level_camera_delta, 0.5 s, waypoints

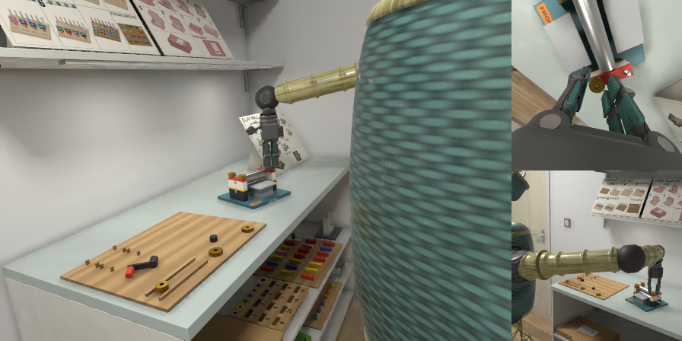R 36 277 1218, 0 100 0, -10 0 100, 31. Base. Camera 395, -2 24 97, 100 7 0

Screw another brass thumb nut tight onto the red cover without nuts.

R500500500500383500499 B500500500
